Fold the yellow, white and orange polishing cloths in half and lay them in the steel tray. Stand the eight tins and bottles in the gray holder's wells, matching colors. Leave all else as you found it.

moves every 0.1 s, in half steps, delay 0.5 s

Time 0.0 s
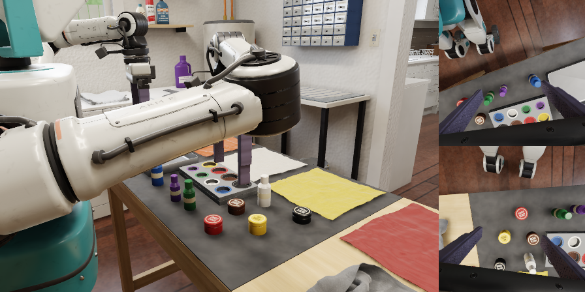C519 R504575422500600500462500593128e512519349 L445561471500600500462500593128e374500494

hold
B500500503
B501500509
B501500518
B502500528
R499500501 B502500537
L499500501 B503500544
B504500552
B504500559
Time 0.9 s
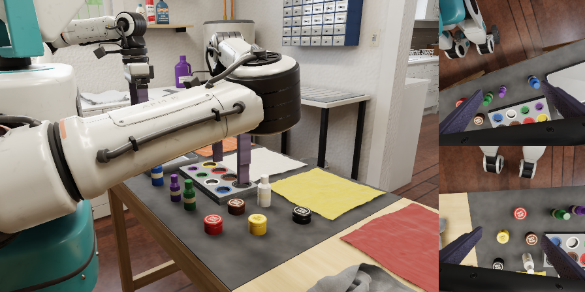C519 R503575424500600500460500592128e513519350 L443561472500600500460500592128e372500493

R499500501 B504500564
L497500500 B504501569
B505501573
B505500576
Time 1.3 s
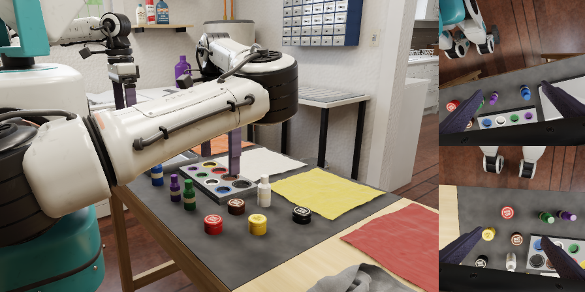C519 R497575436500600500450500586128e515519362 L431561476500600500450500586128e360501489

B505500578
B505500579
B506500579
B506501578
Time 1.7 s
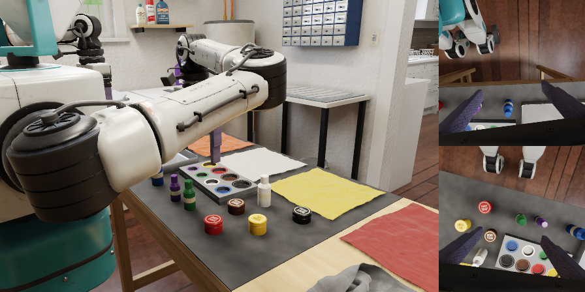C519 R482575454500600500433500574128e515519384 L410561479500600500433500574128e338501478

B505501575
B504500571
B504500567
B504500562
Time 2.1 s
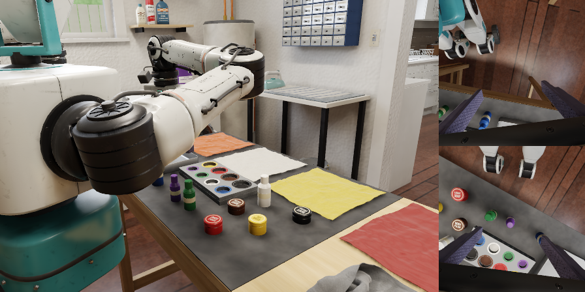C519 R461575470500600500417500556128e510519410 L385561477500600500417500556128e315501458

B504500555
B503500548
B503500541
B502500532
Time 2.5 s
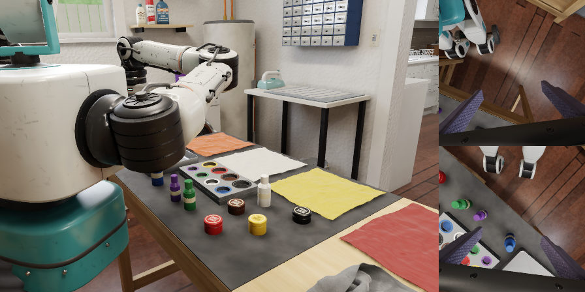C519 R438575480500600500406500535128e499519434 L362561469500600500406500535128e299501435

R501500501 L501500501 B502500523
R503500500 B501500514
R503500500 L503500500
B503500491
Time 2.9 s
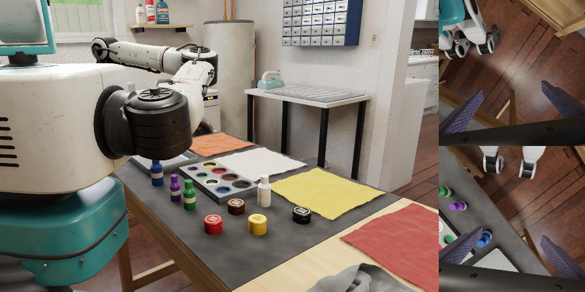C519 R420575484500600500402500519128e488519449 L347561461500600500402500519128e290501415

B509500474
R503502503 L501500504 B516500458
B520499446
L503500503 B522499439
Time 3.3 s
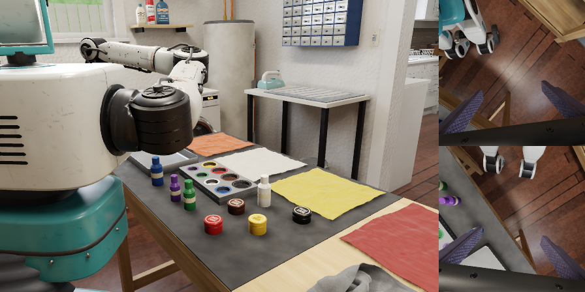C519 R414575485500600500401500513128e482519455 L342561457500600500401500513128e287501407

R501500499 B522499439
R501498499 B521499444
B517499455
L499500499 B511500469
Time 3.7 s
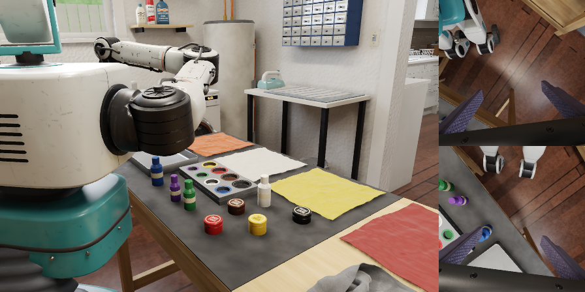C519 R425575489500600500403500522128e488519454 L351561469500600500402500522128e291501419

B504500487
R494500500 B500500498
L497500497 B500500500
R500500500 B501500497
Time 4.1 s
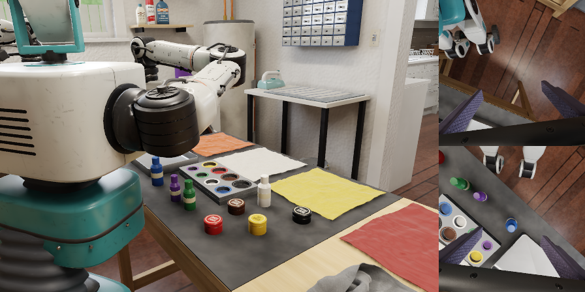C519 R448575495500600500408500540128e504519448 L372561488500600500408500539128e304500451

B502500495
B503500493
B503500492
B503500491
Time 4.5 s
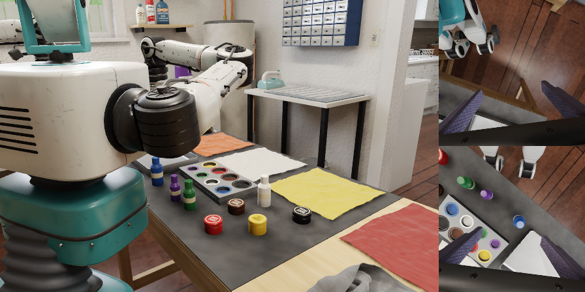C519 R452575495500600500410500543128e508519446 L376561492500600500410500543128e308500460

B504500489
B504500488
B505500487
B505500487
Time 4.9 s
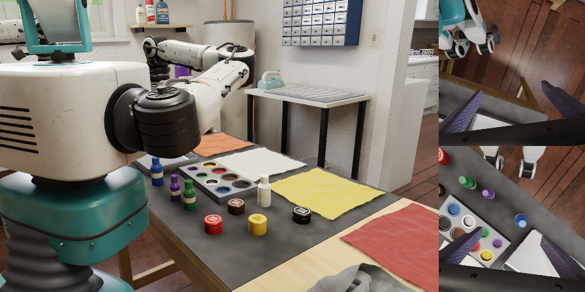C519 R455575496500600500411500545128e509519446 L378561493500600500410500545128e309501462

B505500486
B505500485
B506500484
B506499483
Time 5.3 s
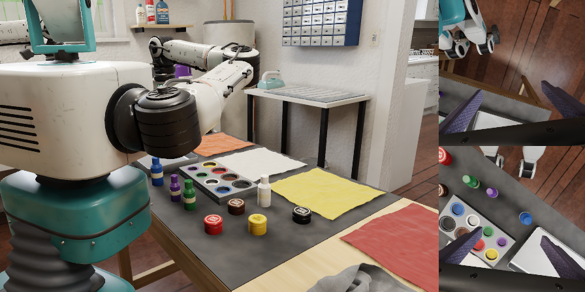C519 R460575496500600500412500548128e513519444 L383561496500600500412500548128e314500469

B506499483
B506500483
B506500483
B506500483
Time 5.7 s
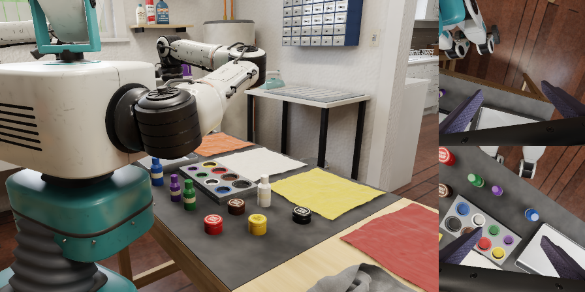C519 R465575496500600500414500552128e515519442 L388561500500600500414500552128e317500474

B506500483
B506500483
B506500484
B506500485
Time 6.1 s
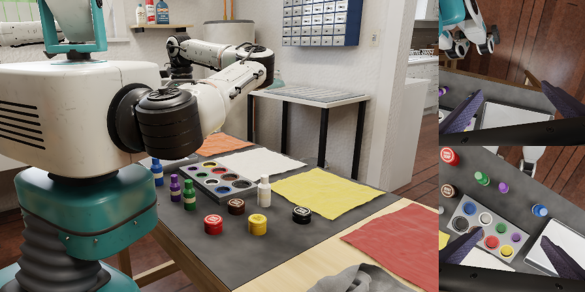C519 R472575496500600500417500556128e519519439 L396561503500600500417500556128e323500482

B506500485
B505500485
B505500486
B505500488
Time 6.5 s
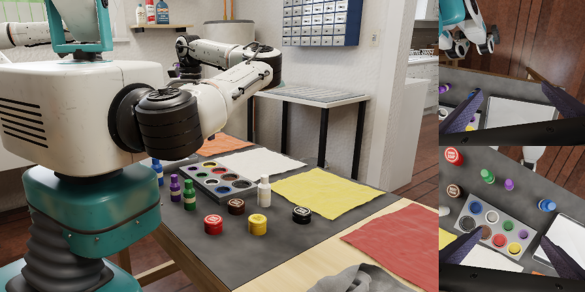C519 R479575495500600500420500560128e523519436 L403561507500600500420500560128e329500489

B504500489
B503500490
B503500491
B503500492
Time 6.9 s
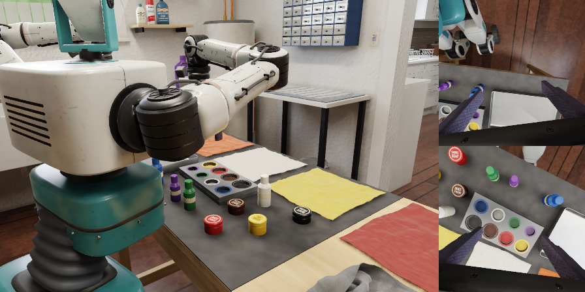C519 R485575495500600500423500564128e526519434 L410561510500600500423500564128e335500496

B503500493
B502500495
B501500497
hold
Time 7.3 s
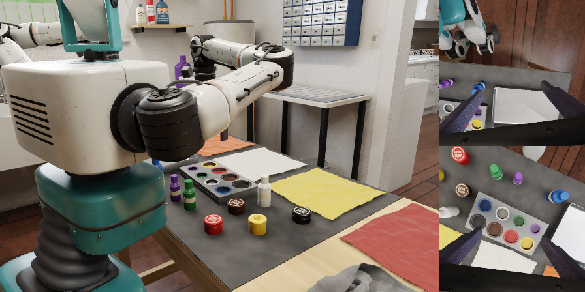C519 R489575494500600500425500567128e528519431 L414561512500600500425500567128e340500500

hold
hold
hold
hold
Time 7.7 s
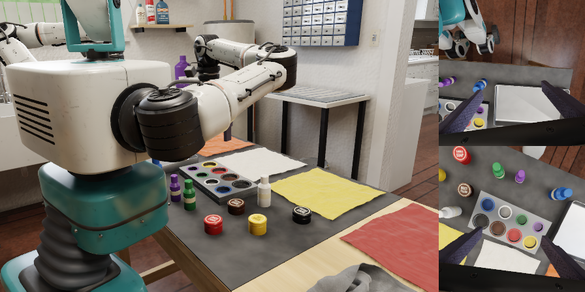C519 R491575494500600500427500568128e530519430 L417561513500600500427500568128e343500503

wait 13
B497500501
B488500507
B473500515
B458499522
R494496497 B449499527
L497498497 B446499529
B448499527
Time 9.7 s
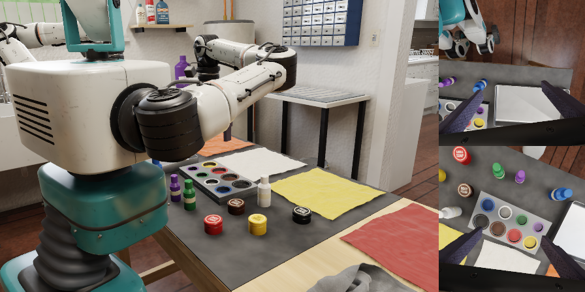C519 R491575493500600500427500568128e529519430 L416561512500600500426500568128e343501503

B456499523
B469499517
R504502501 B484499509
L504502504 B498500506
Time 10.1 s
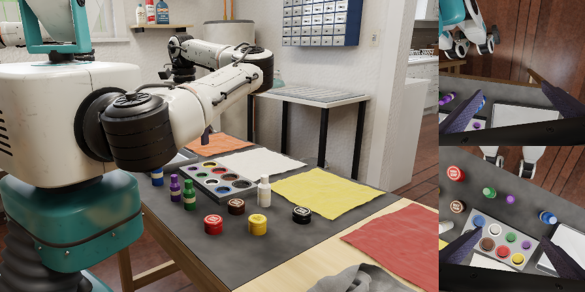C519 R471575483500600500422500562128e517519424 L396561496500600500422500562128e326500485

B505500512
B507500524
R497500500 B508500537
B511501548
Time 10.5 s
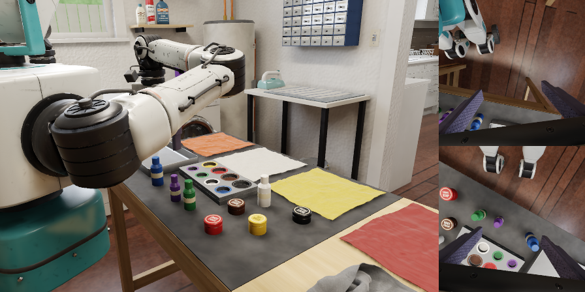C519 R454574472500600500418500557128e502519415 L378560480500600500418500557128e307501462

B513501557
R499502501 L499502501 B514501564
R497500500 B515501570
B516501573
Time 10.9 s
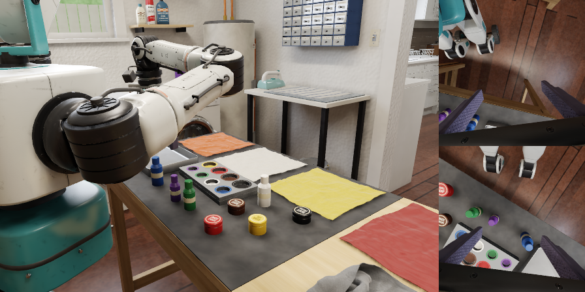C519 R450575476500600500415500553128e501519420 L374561481500600500415500553128e304501458

L499500499 B516501574
B516501574
B516501571
B515501566
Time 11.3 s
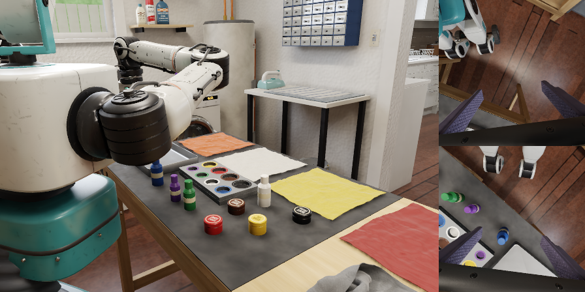C519 R433575488500600500407500536128e494519440 L357561479500600500407500536128e293501445

B513501559
B511501550
L500500500 B509500540
R501500501 L501500501 B507500529
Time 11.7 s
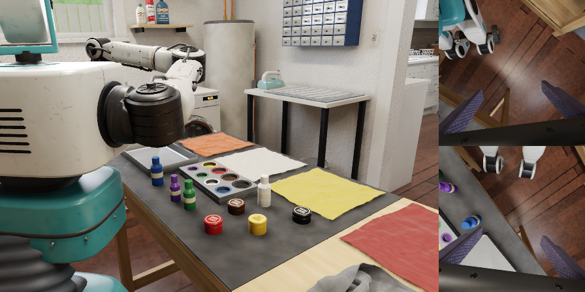C519 R410575498500600500401500514128e480519465 L338561471500600500401500514128e284501423

B504500517
R503500500 L501498501
B501500495
B503500485
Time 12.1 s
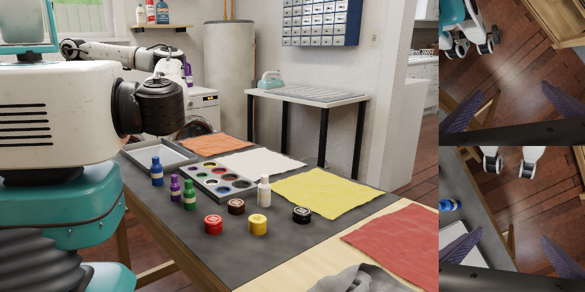C519 R391575502500600500400500496128e464519483 L325561463500600500400500496128e279501405

B506500477
L500502503 B508500469
R501500501 B509500461
L501500501 B511499454
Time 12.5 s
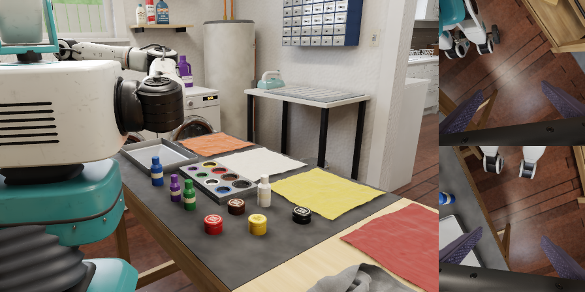C519 R387575503500600500400500492128e459519488 L322561461500600500400500492128e279501400

R503500500 B513499448
B514499441
B515499435
B516499431
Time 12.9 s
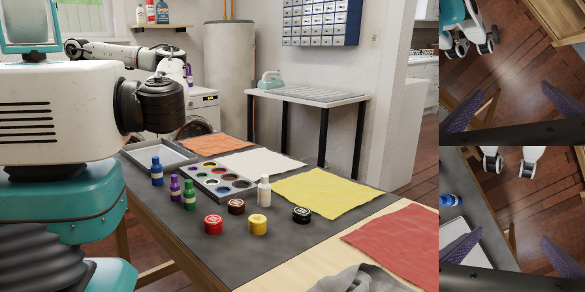C519 R395575507500600500400500500128e465519487 L328561471500600500400500500128e280500411

B517499427
L501500501 B518499424
B519499422
B519499421
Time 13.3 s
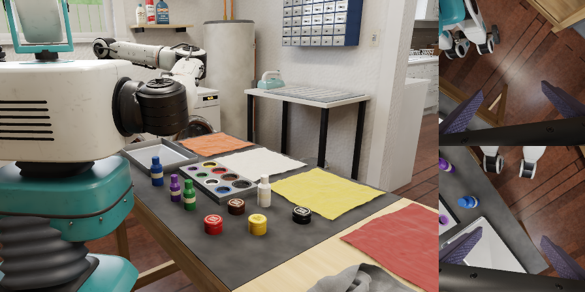C519 R415575514500600500402500517128e480519482 L342561490500600500402500517128e284500437

B519498420
R501500499 B518498421
B518499422
B518499425
